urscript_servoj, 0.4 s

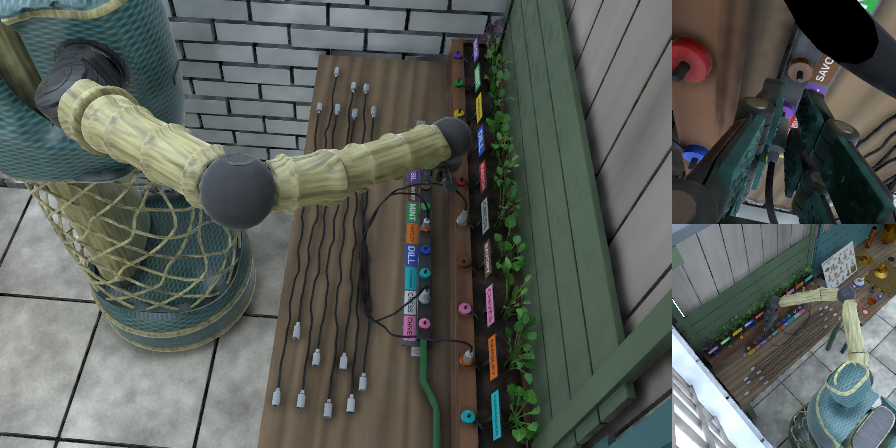R joints 114 40 52 92 131 53 123, 821 -165 117, 0 42 -91, -100 2 1, 13. Torso joints 599. Base. Camera 649 -1117 1246, -3 57 -82, 100 6 0
servoj([1.9833, 0.7064, 0.9163, 1.6105, 2.2788, 0.9287, 2.1431])
rq_move(226)
set_torso([0.599])
set_base([0.000, 0.000, 0.0000])

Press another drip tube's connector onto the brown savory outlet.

servoj([1.9734, 0.7098, 0.9121, 1.6138, 2.2732, 0.9185, 2.1372])
rq_move(255)
set_base([0.000, 0.000, 0.0001])
